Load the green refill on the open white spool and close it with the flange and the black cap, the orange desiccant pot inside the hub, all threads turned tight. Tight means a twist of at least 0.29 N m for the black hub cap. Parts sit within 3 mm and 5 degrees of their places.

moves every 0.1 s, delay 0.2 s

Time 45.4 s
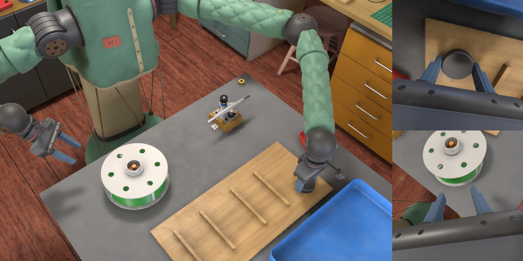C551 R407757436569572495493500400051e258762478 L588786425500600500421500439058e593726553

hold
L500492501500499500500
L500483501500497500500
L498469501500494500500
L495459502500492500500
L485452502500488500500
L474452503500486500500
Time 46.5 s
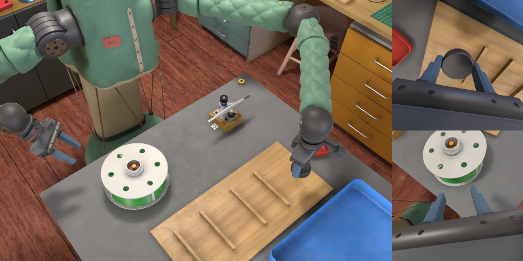C551 R407757436569572495493500400051e258762478 L575761426500600500439500421058e592714551

L442498504500488501500
L441498504500489501500
L442499504500489500500
L440499504500488500500
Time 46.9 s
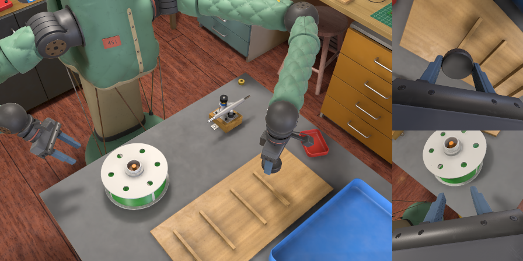C551 R407757436569572495493500400051e258762478 L551759427501600500455500411058e589712547

L441499504500488501500
L442499504500488501500e484496475
L440499504500488500500
L442498503500489500500
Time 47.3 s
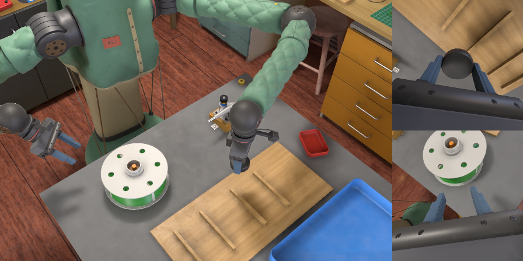C551 R407757436569572495493500400051e258762478 L527759428500600500470500405058e584711540

L441498503500489501500
L441498503500488501500
L442498504500488500500
L442498504500488500500
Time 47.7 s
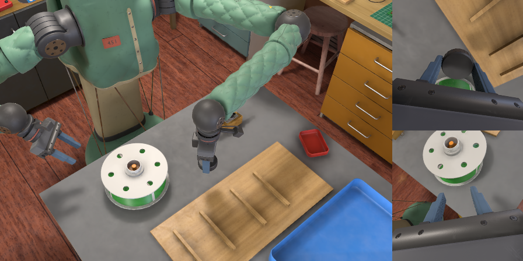C551 R407757436569572495493500400051e258761478 L502759429501600500486500401058e577709529

L442498504500489500500
L441499504500489501500
L442500504500490501500
L443501504500490500500
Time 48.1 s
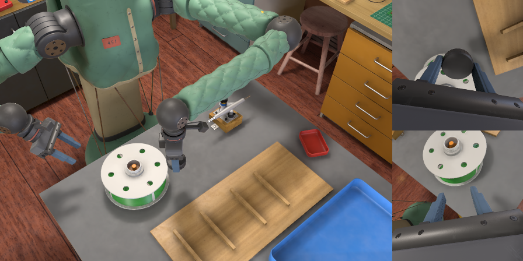C551 R407757436569572495493500400051e258761478 L478759430501600500503500400058e566707518

L448504504499490500500
L455506503499490500500
L472508503500491501500
L487506502500494501500
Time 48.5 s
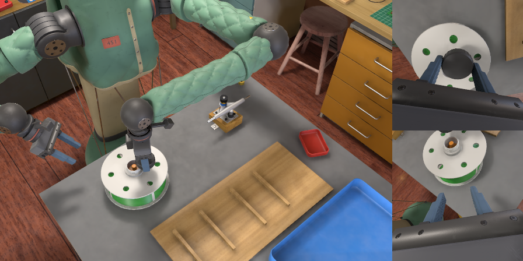C551 R407757436569572495493500400051e258761477 L453761432501600500519500402058e554706508

L498504502500496501500
hold
hold
hold
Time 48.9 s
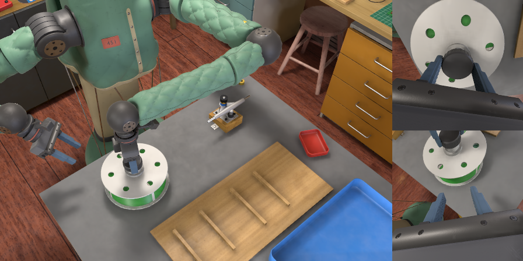C551 R407757436569572495493500400051e258760477 L450764432500600500526500403058e553707506

hold
hold
L501500500505500501500
L501501499510500503500
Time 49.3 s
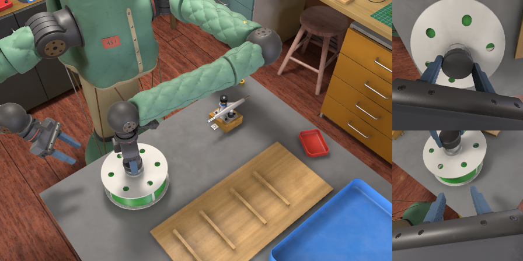C551 R407757436569572495493500400051e258761477 L450764432500600500526500403058e552707506

L501503500508500502500
L501503501503500501500
L500501503
L500500504
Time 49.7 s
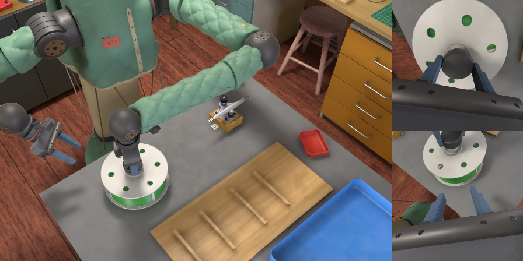C551 R407757436569572495493500400051e258761477 L450765431498599510526510404058e551709504

L499501505
L500501504499500500500
L500502503495500498500
L500503503491500497500
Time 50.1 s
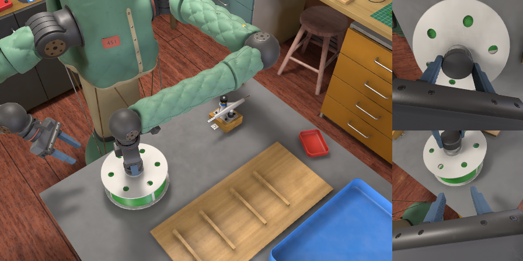C551 R407757436569572495493500400051e258761477 L450765432498600509526509404058e551709505

L499502503493500498500
hold
L500501500
L500501500
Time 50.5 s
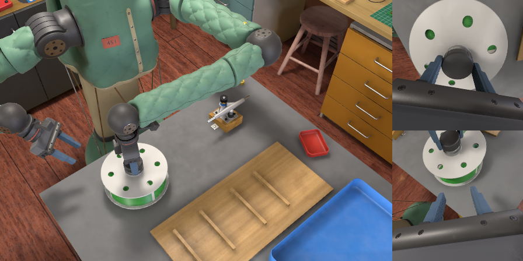C551 R407757436569572495493500400051e258761477 L450766433500600501526501403058e552708506

R501499501500500500479 L500501500499501500500
R506501501500500498500 L500500500499504500500
R514503500499500496500 L500499500499509500500
R527507500499500493500 L500499500499520500500
R536510499499500490500e502464484 L500499501499530500500
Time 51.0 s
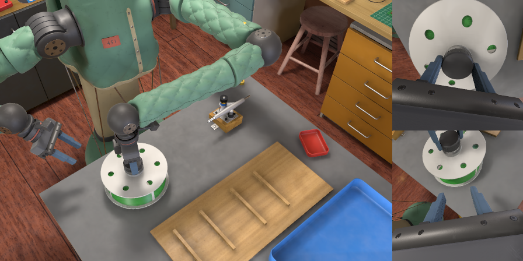C551 R410758436571570495493500400030e258760477 L450766433501600501520501402058e552708506

R534511499499500490500e503464484 L501499501499532500500
R525509500499500492500e506488488 L501499501499528500500
R520507500499500494500e514522489 L500499501499525501500
R521507500500500494500e517543490 L500499501499525501500
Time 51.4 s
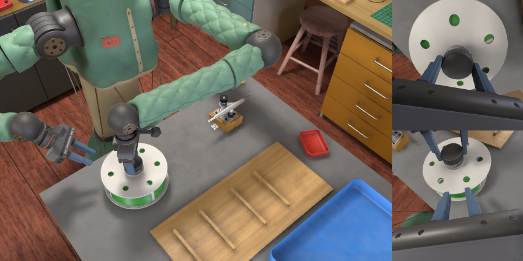C551 R421762435578562494493500400030e259748471 L450766432501600501485501401058e552710505

R520509501500500493500 L500499501499531501500
R517512501499500492500 L500499501499543501500
R511513501499500493500 L500499501499552501500
R505510501499500495500 L500499501499556501500
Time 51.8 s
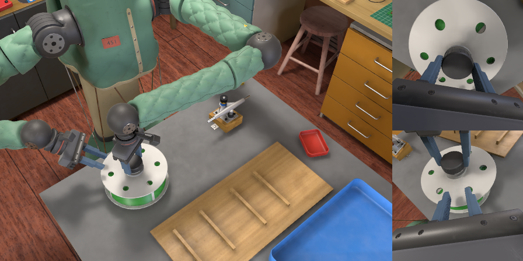C551 R430767434585553494493500400030e265763469 L450766432501600500439501420058e553711505

R501507501500500496500 L500499502500555501500
R500507501 L500499502500556501500
R500506502500501499500 L500499502500555501500
L500499502501556501500
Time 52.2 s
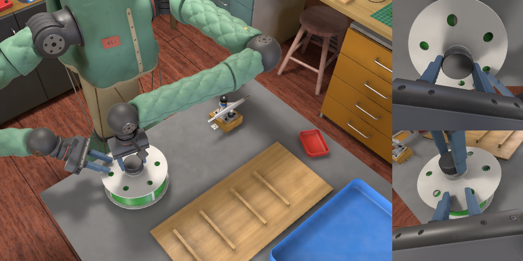C551 R431770434588547494493500400030e264768471 L450766432501600499401501487058e553714505

R501506501500500501500 L500499502501555501500e497507497
L500499501501556501500
L500499501501556501500
L501499501501556501500
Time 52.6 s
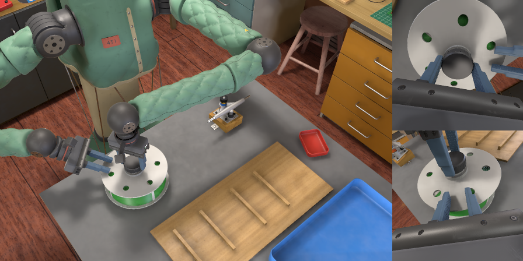C551 R432770434589545493493500400030e264768472 L450766432501600499415501552058e553716505

L501499501501555500500
L501499501501555500500
L501499501501555500500
L501499501501555500500
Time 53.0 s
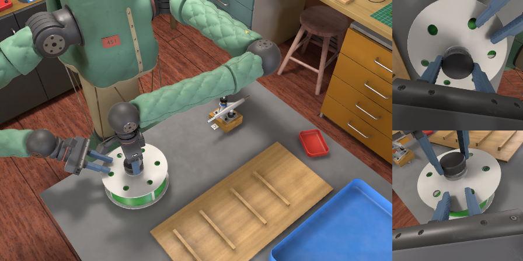C551 R431770434589545493493500400030e264769472 L450766433500600499478501598058e554719505

L501499501501555499500
L501499501501555499500
L501499501501555499500
L501499501501556499500
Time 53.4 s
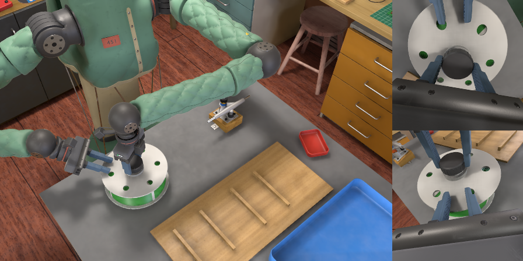C551 R432770434589545493493500400030e264769472 L450767433499600499553501585058e554721505

L501499501500556499500
L501499500500556499500
L501499500500557499500
L500499500500556499500
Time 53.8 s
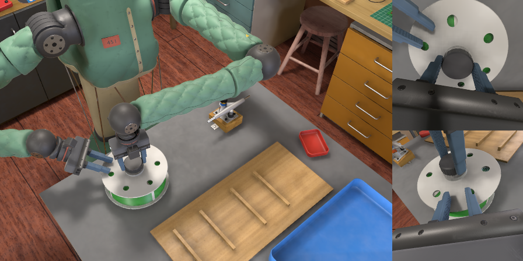C551 R432770434589545493493500400030e264769472 L450767433499600500597501523058e553723505

L500499501499551499500
L500499501499545499500
L500499501499535499500
L500499501499524499500
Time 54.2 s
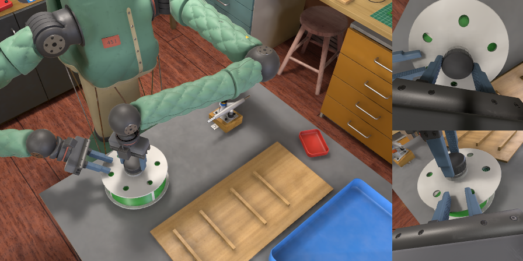C551 R432770434589545493493500400030e264769472 L450767433499600501587501450058e553724504

L500499501499515499500
hold
hold
hold
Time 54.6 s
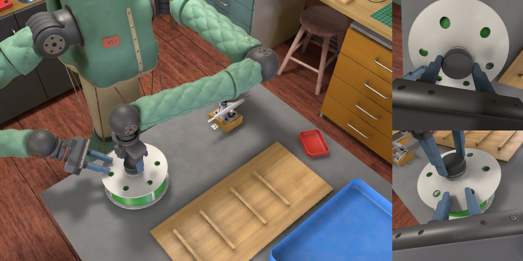C551 R432770434589545493493500400030e264768472 L450767433500600501567501426058e553724504

L500499501499498499511
L500499501499494499500
L500499501499482499500
L500498501499469499500
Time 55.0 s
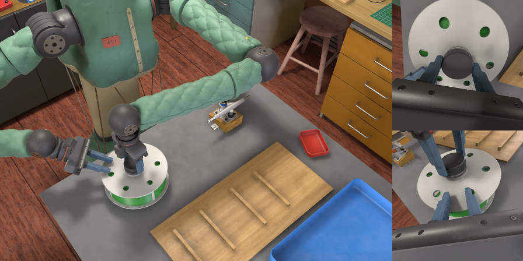C551 R432770434589545493493500400030e264768472 L450767433500600501572501430069e553724504

L500498501499457500500
L500498501500448500500
L501499501500443500500
L501499501500444500500e497496498
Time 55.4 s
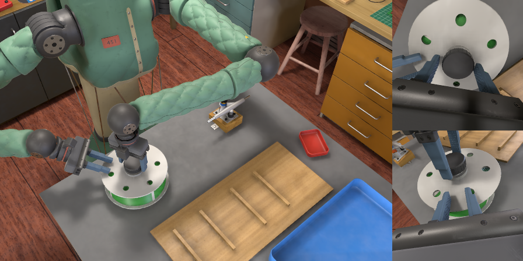C551 R431770434589545493493500400030e264768472 L450767433500600501597500477069e553723504

L501499501500444500500
L500498501500443500500
L500499501500444500500
L500499501500443500500
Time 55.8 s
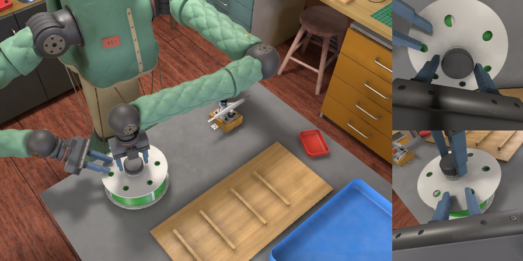C551 R431770434589545493493500400030e264769472 L450767433500600501585500553069e553721505

L500499501500443500500
L500498501499443500500
L500498501499443500500
L501498502500444500500
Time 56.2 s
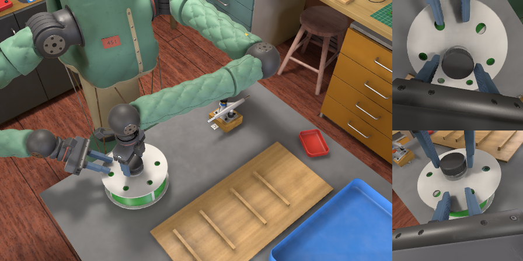C551 R432770434589545493493500400030e264769472 L450767432500600500511500599069e553720505

L501499502500442500500
L501499501500443500500
L500499501500443500500
L500499501500444500500
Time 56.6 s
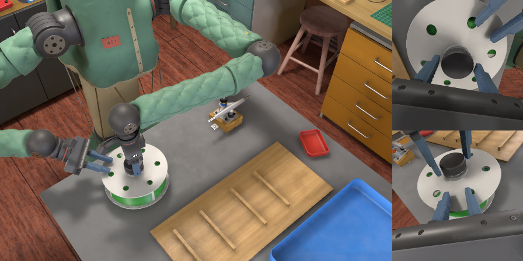C551 R432770434589545493493500400030e264769472 L450767432500600500436500577069e553718505

L500499501500443500500
L500499501500444500500e497495498
L500498501500444500500
L501498501499443500500
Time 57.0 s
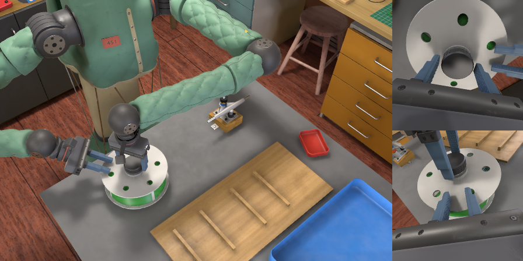C551 R432770434589545493493500400030e264769472 L450767432500600500401500517069e553716505

L501499502500443500500
L501499501500443500500
L500499501500443500500
L500499501500443500500
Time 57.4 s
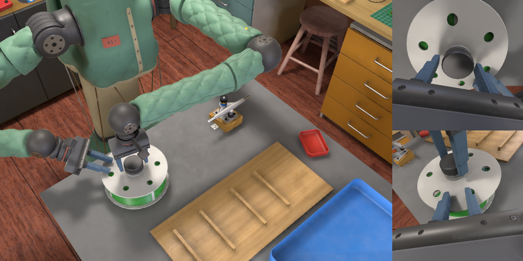C551 R432770434589545493493500400030e264768472 L450767432500600500419500441069e553714505

L500498502500443500500
L500498501500444500500e496493498
L500499501500451500500
L500499501500460500500
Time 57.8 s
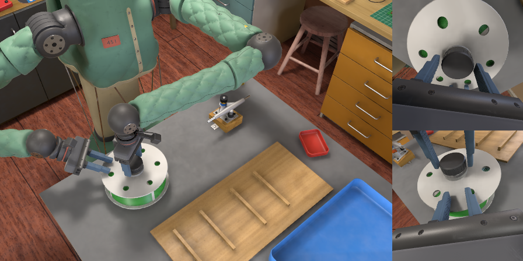C551 R432770434589545493493500400030e264768472 L450767433500600500487500401069e553710506

L500499501500470500500
L501498501500481500500
L501499502500491500500
hold
